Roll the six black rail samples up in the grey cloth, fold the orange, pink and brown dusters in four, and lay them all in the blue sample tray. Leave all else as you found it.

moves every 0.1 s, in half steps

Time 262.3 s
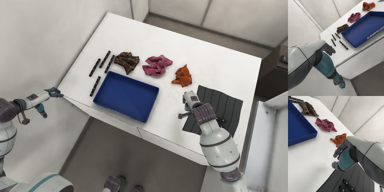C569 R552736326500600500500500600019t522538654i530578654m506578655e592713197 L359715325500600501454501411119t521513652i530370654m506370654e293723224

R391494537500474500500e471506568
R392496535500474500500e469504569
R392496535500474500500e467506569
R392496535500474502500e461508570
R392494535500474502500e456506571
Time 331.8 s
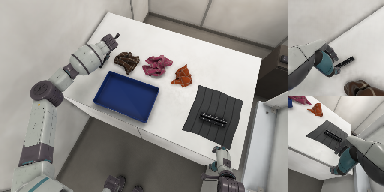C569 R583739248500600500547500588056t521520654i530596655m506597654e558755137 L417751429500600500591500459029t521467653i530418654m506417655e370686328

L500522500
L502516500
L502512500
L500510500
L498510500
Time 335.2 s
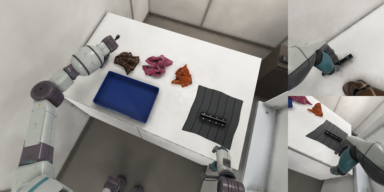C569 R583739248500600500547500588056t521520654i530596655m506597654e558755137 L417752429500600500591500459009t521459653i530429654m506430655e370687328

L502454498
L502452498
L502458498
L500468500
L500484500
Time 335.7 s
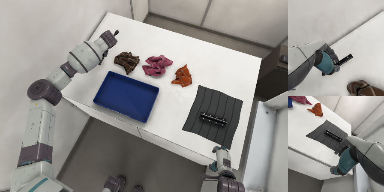C569 R583739248500600500547500588056t521520654i530596655m506597654e558755137 L418742429500600500591500459009t521459653i530429654m506430655e369683328

hold
hold
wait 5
L505486493500502500500e494488501
L513472484500506500500
L534458468500512500500
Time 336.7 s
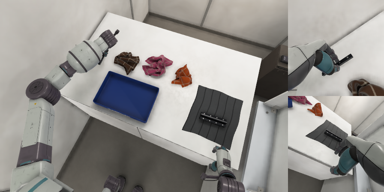C569 R583739248500600500547500588056t521520654i530596655m506597654e558755137 L419739427500600500591500458009t521459653i530429654m506430655e368681328

L557460454500518500500
L582474444500524500500e496496499
L595492438498526500500e506498501
L601502435498528500500e514504503
L601502435498528500500e522506504
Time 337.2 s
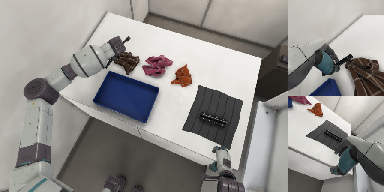C569 R583739248500600500547500588056t521520653i530596655m506597654e558755137 L438734413500600501580501440009t521459653i530429654m506430655e367680328

L602502433498528500500e528508505
L602500433498526500500e531506506
L600502433498526500500e535506507
L599502435498528500500e539504507
L599500437498528500500e542506506
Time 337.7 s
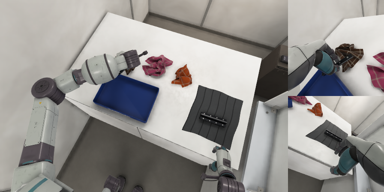C569 R583739248500600500547500588056t521520654i530596655m506597654e558755137 L461735398499600500565501424009t521459653i530429654m506430655e375682330

L601502435498528498500e546506506
L601502435500528498500e548506505
L599502435500528500500e552504506
L599500435498528500500e556506504
L599502435498528500500e558506503
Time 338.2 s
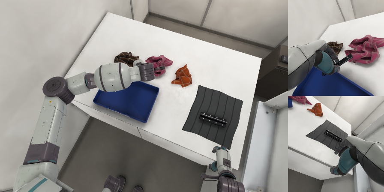C569 R583739248500600500547500588056t521520654i530596655m506597654e558755137 L489735379499600500542500409009t521459653i530429654m506430655e388683331

L601500435500528498500e561504501
L599500435500528498500e563502499
L600502433498526500500e565504498
L600502433498526500500e568502496
L601502435500528500500e568502494
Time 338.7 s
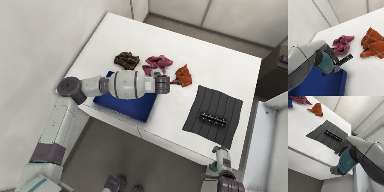C569 R583739248500600500547500588056t521520654i530596655m506597654e558755137 L515736362499600500520500402009t521459653i530429654m506430655e405684331

L601498437500528498500e567498492
L599500435500528498500e571502489
L599502435500526498500e574502485
L601504435500524498500e574502483
L601502437500524498500e579500480
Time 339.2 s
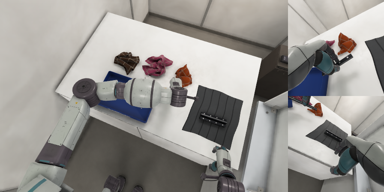C569 R583739248500600500547500588056t521520654i530596655m506597654e558755137 L541736346500600500496500400009t521459653i530429654m506430655e424684327

L601506437498522500500e582502476
L603506440498520500500e585502471
L605508440500518498500e585504467
L604508442500516498500e587504461
L602512442500516498500t501475492e587502457
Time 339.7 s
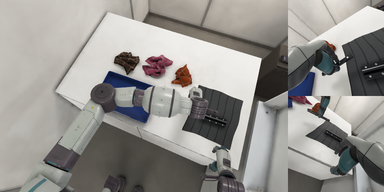C569 R583739248500600500547500588056t521520654i530596655m506597654e559755137 L567738330499600500479499402009t521459653i530429654m506430655e446685319

L602510442500514498500e586500453
L604512442500514498500e587500447
L604512442500514498500e588502441
L599514447502512498500e583502438
L588520451502512498500e572506440
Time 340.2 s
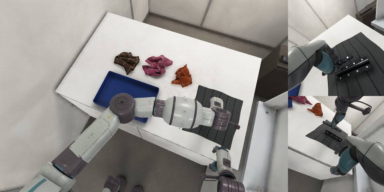C569 R583739248500600500547500588056t521520654i530596655m506597654e558755137 L593741316499600499467499406009t521459654i530429654m506430655e469684305

L557526468e544506459
L527528487
L506526499501500496500
L500520502
L498512502
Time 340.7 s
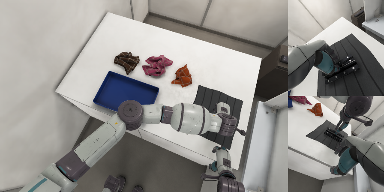C569 R583739248500600500547500588056t521520654i530596655m506597654e558755137 L601747311500600500464500407009t521459654i530429654m506430655e476687298

hold
hold
hold
L502500502500506500500
L504500503500510500500
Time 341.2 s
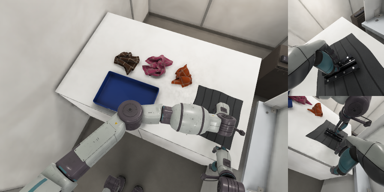C569 R583739248500600500547500588056t521520654i530596655m506597654e558755137 L601748311500600500462500407009t521459654i530429654m506430655e475687299

L504500503500508500500
hold
hold
L500500500t501475491i499514495m500510495
hold
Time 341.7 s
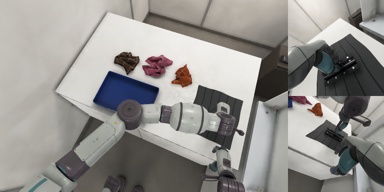C569 R583739248500600500547500588056t521520654i530596655m506597654e558755137 L602748312500600500459500409009t521459654i530429654m506430655e475687299

Lt501481494i500511496m500508496
Lt500494499i500504499m501503499
Lt500501500i501500500m501500500
Li500499500m501499500
Lt500500499m500499500
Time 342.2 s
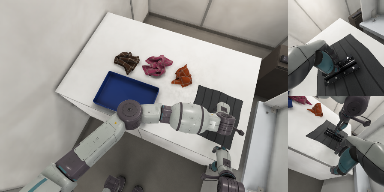C569 R583739248500600500547500588056t521520654i530596655m506597654e558755137 L602748312500600500459500409012t521461654i530428655m506429655e475687299

Lt500500499i500499500m500499500
Lt500502500i500497500m500497500
Lt500504500i500494500m500493500
Lt500502500i500496500m500494499
hold
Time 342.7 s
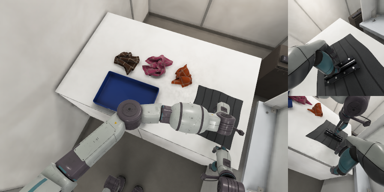C569 R583739248500600500547500588056t521520654i530596655m506597654e558755137 L602748312500600500459500409021t521464654i530423655m506422655e475687299

hold
Lt500499500
hold
Li500499500
hold
Lt500501500i500498500m500499500
L498500498t500505500i500495500m500495500
L499498496t500508500i500492500m500492500
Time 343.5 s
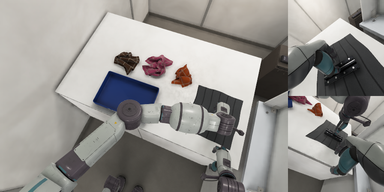C569 R583739248500600500547500588056t521520654i530596655m506597654e558755137 L602748311500600500459500409023t521464653i530420655m506420654e475687299

L497496493t500511500i500490500m500490500
L496494491t501511500i500489500m500489500
L496494491t501512500i500489500m500489500
L496496491t500512500i500489500m500489500
L496500491t500512500i500489500m500489500
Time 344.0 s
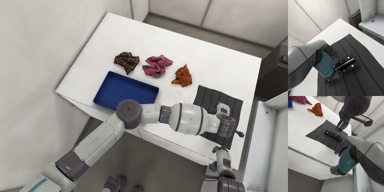C569 R583739248500600500547500588056t521520654i530596655m506597654e558755137 L601747309500600500459501409060t521482654i530402655m506402654e474687300

L494502489t500511500i500488500m500489500
L496502491t500508500m500491500
L497502493m500495500
hold
hold
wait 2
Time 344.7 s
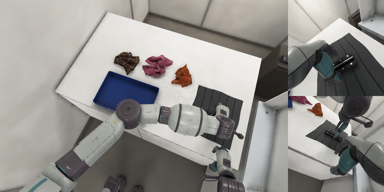C569 R583739248500600500547500588056t521520654i530596655m506597654e558755137 L600747307500600500459500409079t521492654i530392655m506392654e474688300

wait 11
L500504500
L500508500
L500512500
L500516500
L500518500
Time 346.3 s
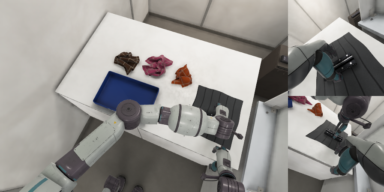C569 R583739248500600500547500588056t521520654i530596655m506597654e558755137 L600749307500600500459500409079t521492654i530392655m506392654e474689300

L500520500
L500518500
L498518498e500500500
L500514498e502500498
L500510500
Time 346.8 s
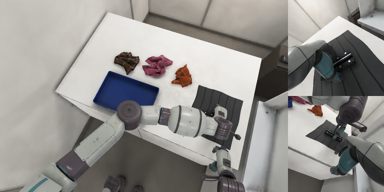C569 R583739248500600500547500588056t521520654i530596655m506597654e558755137 L600754307500600500459500409080t521492654i530392655m506392654e474690299

L500506500
hold
hold
Lt500499500i499502500m500502500
Lt500495500i499505500m500505500
Lt500492500i500509500m500509500
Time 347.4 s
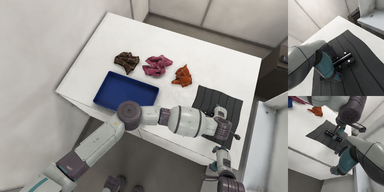C569 R583739248500600500547500588056t521520654i530596655m506597654e558755137 L600755307500600500459500409074t521489654i530395655m506395654e474691299

Lt500490500i500510500m500510500
Lt500490500i500511500m500511500
Lt500491500i500511500m500511500
Lt500491500i500511500m500511500
Lt500491500i500505500m500506500
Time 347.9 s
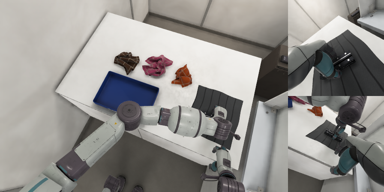C569 R583739248500600500547500588056t521520654i530596655m506597654e558755137 L600755307500600500459500409045t521476654i530411655m506412655e474691299

Lt500504500i500501500m500505500
Lt500500499i500502500m500501500
Lt501496499i500505499
Lt501489498i500507499m500502499
Lt501488498i500507498m500503498
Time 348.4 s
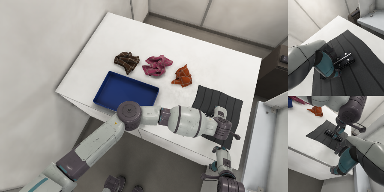C569 R583739248500600500547500588056t521520654i530596655m506597654e558755137 L600755307500600500459500409041t522475653i530414655m506414654e474691299

hold
Lt500488498i500509498m500505499
L500500500
hold
Lm500504499
Lt501488498
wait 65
Lt502488498
hold
hold
Lt501488498
hold
hold
hold
hold
hold
hold
hold
hold
hold
hold
hold
hold
hold
L500500500500502500500
hold
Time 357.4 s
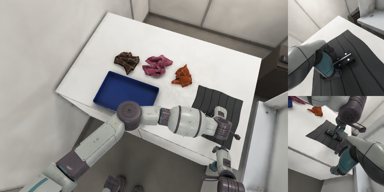C569 R583739248500600500547500588056t521520654i530596655m506597654e558755137 L600755307500600500459500409040t522475653i530414654m506415654e474691299

L500500500500504500500t500488498
L500500500500506500500
L500500500500506500500
L498500500500504500500
hold
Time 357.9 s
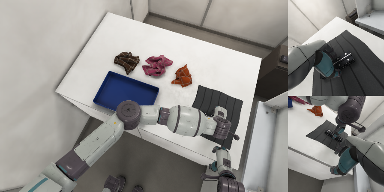C569 R583739248500600500547500588056t521520654i530596655m506597654e558755137 L600755307500600500455500410040t522475653i530414654m506415654e473691300

L500500500500502500500
hold
Li499508499
hold
hold
Li500508498
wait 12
Lt501489498i500507498m500503499
Lt500495500i500503500m500501500
Lt500501500i500500501m500499500
Li500499500
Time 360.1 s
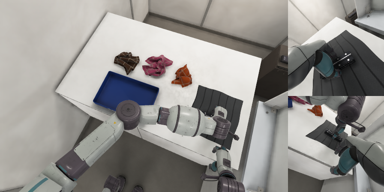C569 R583739248500600500547500588056t521520654i530596655m506597654e558755137 L600754307500600500455500411043t521476653i530413655m506413654e473691300

Lm500499500
Lt500501500i500499499m500499500
Lt500502500i500498500m500498500
Lt500505500i500493500m500494500
Lt500507500i500490500m500491500
Lt500505500i500492500m500492500
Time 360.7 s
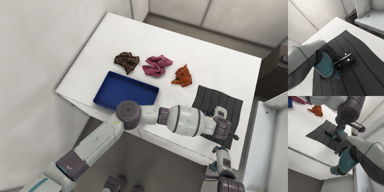C569 R583739248500600500547500588056t521520654i530596655m506597654e558755137 L600755307500600500455500411053t521481653i530407655m506408654e473691300

Lt501501500
hold
hold
Lt500499500
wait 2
R502500500 L498490500
R506500501 L498476500
R509500504 L498460500
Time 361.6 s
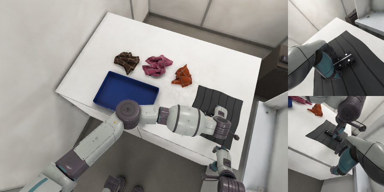C569 R584739248500600500547500588056t521520654i530596655m506597654e558755137 L599753307500600500455500411058t521481653i530403655m506403654e472690300

R513500505 L496452499
R521502510 L484448497e486472520
R530502516500498500500 L469452494e472474529
R538504525 L443470491e454488540
R545506531500498500500 L425490488e437502545
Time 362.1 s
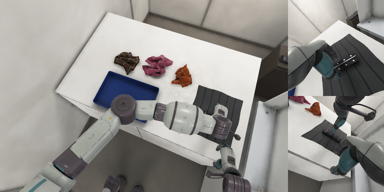C569 R590739251500600500546500589056t521520654i530596655m506597654e561754139 L593741306501600501454501411058t521481653i530403655m506403654e467685306

R550508536500498500500 L413502486498502502500e428510546
R552506536 L412504484e429510542
R552508536500498498500 L412506482e430510538
R550512540500496498500 L417510478e435512533
R543516541 L435516478
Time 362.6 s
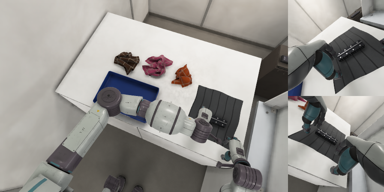C569 R603741261500600499544501590056t521520654i530596655m506597654e567750147 L572742302501600500454501411058t521481653i530403655m506403654e449688317

R535524543 L455526478
R528528544 L475530479
R523530541 L485530481
R516524534 L491524484
R512518525 L494518489
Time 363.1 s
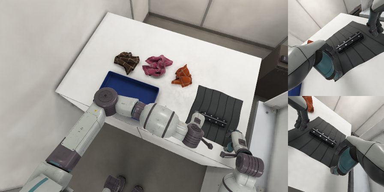C569 R610748271500600499543501590056t521520654i530596655m506597654e569750154 L564748297500600500454500411058t521481653i530403655m506403654e445693318

L497510493
hold
R500500500
hold
Rt500502500i500498500m500499501 Lt500498500i500502500m500502500
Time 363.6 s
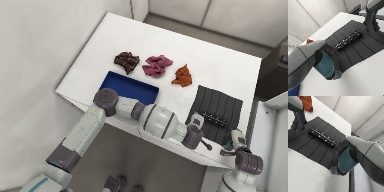C569 R611749273500600500543500590056t521520654i530596655m506597654e569750156 L564750296500600500454500411058t521481653i530403655m506403654e445693318

R500504500t500505500i500495500m500496501 L500502500t500495500i500505500m500505500
R500508500t500505500i500492500m500492500 L500506500t500491500i500509500m500509500
R500514502t500505500i500495500m500495500 L500512500t500490500i500505500m500505500
R502516502t500504500i500495500m500494500 L500516500t500496500i500505500m500505500e500500500
R502518502t500504500i500497500m500496500 L500518500t500497500i500504500m500503500
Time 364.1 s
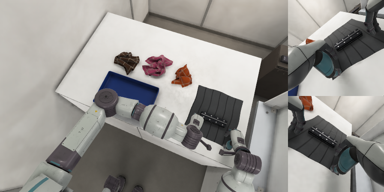C569 R611752273500600500543500590042t521526654i530588655m506589655e568751155 L564752296500600500454500411041t522472653i530411655m506411654e445694317

R502518502t500500499i500499500m500499500 L500516500i500503500m500501500
R500518502t500507499i500496499m500498499 L500514500t501489498i500508498m500504499
R500514500t500501500i500499500m500499500 L500510500t500499500i500501500m500501500
R500510500t500503500i500498500 L500508500t500495499i500504499m500503499
R500508500t501509498i500494499m500496499 L500506500t499504501i500497501m500499501
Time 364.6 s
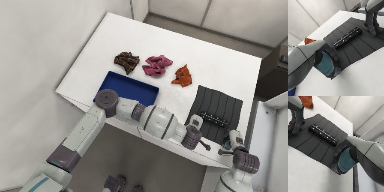C569 R611755273500600500543500590036t522530653i530585654m506586655e567752154 L564755296500600500454500411031t522467653i530417654m506415654e445695317

R500508500t499500500i500501500m499500500 L500506500
R500506500t500498500i500502500
Rt499495501m500502501 L500504500t500502500
Rt500495501 Li500498500
hold
Rt500495501i500501501 Li500497500
Li500497501
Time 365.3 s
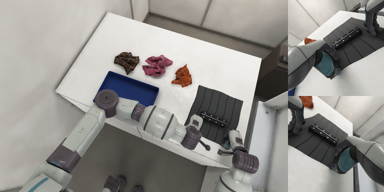C569 R611756273500600500543500590034t522531653i530586654m506586654e566752154 L564755296500600500454500411035t521470653i530415654m506414655e445696317

hold
Rt499496501
L500504502500500500500m500500499
R500506498502500500500 L500506502502500498500i501498500
L500508500505500497500
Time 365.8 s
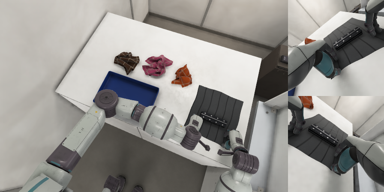C569 R611755273500600500543500590036t522530653i530586655m506586655e566752154 L564755296501600501454501411036t521470653i530414655m506414654e444696317

L500508500504500499500
L500508500i500501500
Lm500500501
hold
Lt500501501
hold
R502506500t500501500i500497500m500498500 Lt500500501i500502500m500502500
R502506502t500505500i500493500m500495500 L502510502t500497500i500505500m500506500
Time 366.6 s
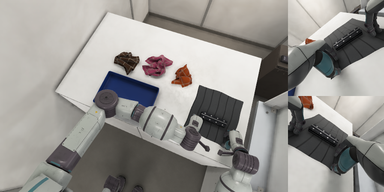C569 R611755273500600501543499590035t521530653i530585655m506585655e566753154 L564755296501600502454502411035t521470653i530414655m506415655e444696317

R503506505m500494500 L503510507t500495500
R505506507t500506500i500493500m500494500 L502510509t500494500i500505500m500506500
R504506509t500505500i500493500m500494500 L502510509i500505500m500506500
R504506509t500505500i500493500m500494500 L504510509t500494500i500505500m500506500
R505506507t500506500i500493500m500494500 L504510509t500493500i500505500m500506500
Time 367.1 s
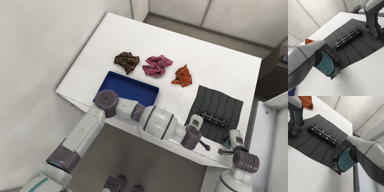C569 R612755274500600501543499590018t521536654i530574655m506576655e566752155 L565755297501600502453502412022t521466654i530422655m506424655e445696317

R505506507t500506500i500493500m500494500 L504510511i500505500m500506500
R505506507t500506500i500493500m500494500 L502510511t501492499i500505500m500506500
R505506507t500506499i500492499m500494499 L502510511t501492499i500506500m500506500
R505506507t500507500i500492499m500494500 L504510509t501492499i500506499m500506499
R504506509t500506500i500494499m500495500 L504510509t500494500i500506500m500506500
